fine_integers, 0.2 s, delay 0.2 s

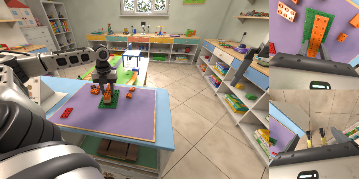R 462 -55 263, 0 0 -100, 0 -100 0, 110. L 353 452 69, 0 0 -100, 64 -77 0, 38. Base. Head 40 36. Camera 107 57 408, 62 52 -59, 65 -76 0
46239,-5534,26274,-31415,-1,-7,11000,35278,45232,6935,-29504,-10682,-17,3820,0,0,0,7024,6277

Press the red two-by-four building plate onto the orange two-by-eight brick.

46244,-5535,26256,-31415,0,-5,11000,33523,45998,12141,-29522,-10690,55,5172,5,2,0,7005,6283
